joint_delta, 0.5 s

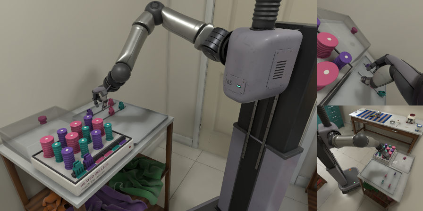R joints 131 51 18 111 55 65 -55, 492 -348 133, 6 -11 -99, 53 -84 12, 11, tips 13 23 104, 13 56 106, 5 37 62, -8 33 55. Torso joints 811. Base. Camera 610 445 521, -39 -80 -45, -90 44 1

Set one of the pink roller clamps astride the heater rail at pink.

R747687212461385385353499t500500500i500500500m500500500r500500500 B500500500
